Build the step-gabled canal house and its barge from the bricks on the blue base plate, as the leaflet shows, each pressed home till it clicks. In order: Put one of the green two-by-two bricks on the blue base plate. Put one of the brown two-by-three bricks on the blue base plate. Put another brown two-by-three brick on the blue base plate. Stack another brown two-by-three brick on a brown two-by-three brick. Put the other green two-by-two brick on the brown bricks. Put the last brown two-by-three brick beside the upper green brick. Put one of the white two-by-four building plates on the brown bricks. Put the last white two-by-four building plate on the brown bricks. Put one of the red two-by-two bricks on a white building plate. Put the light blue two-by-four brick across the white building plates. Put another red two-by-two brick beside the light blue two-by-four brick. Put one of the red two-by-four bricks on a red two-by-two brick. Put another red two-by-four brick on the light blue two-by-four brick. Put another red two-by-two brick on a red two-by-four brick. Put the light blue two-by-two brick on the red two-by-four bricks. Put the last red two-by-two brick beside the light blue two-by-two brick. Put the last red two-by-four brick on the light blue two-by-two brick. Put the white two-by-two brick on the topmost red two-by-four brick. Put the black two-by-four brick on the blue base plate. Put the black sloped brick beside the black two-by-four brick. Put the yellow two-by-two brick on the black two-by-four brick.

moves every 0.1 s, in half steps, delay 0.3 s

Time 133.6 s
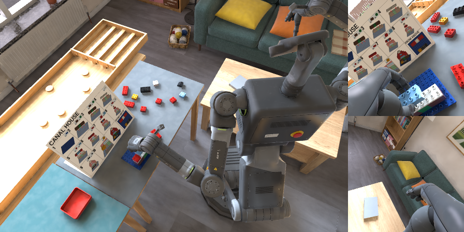C558 R640696497500600500494500600096t515488623i521606624m504606625r487607622l472604602e710682451 L450776373500600500585500447025t515473624i523433625m505433625r490457556l478458551e535745320

L499500506
hold
hold
hold
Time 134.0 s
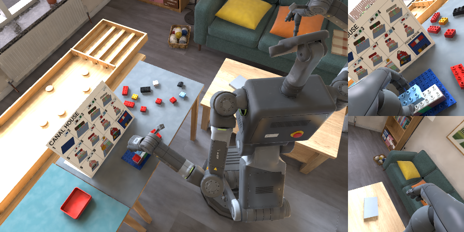C558 R640696497500600500494500600096t515488623i521606624m504606625r487607622l472604602e710682451 L450776373500600500585500447025t515473624i523433625m505433625r490457556l478458551e535745320

L506500503
L508504503500502500500
L508510503
L504518501
L500520500t502469488
